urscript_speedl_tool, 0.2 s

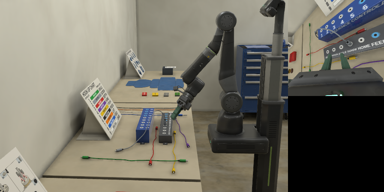R 149 580 1773, -60 73 -32, 18 52 83, 28. Base. Camera 1487, -1 25 97, 100 2 0

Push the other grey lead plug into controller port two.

speedl(in_tool([0.002, -0.114, 0.075, 0.06, -0.24, 1.28]), a=5)
rq_move(191)
set_base([0.000, 0.000, 0.00])
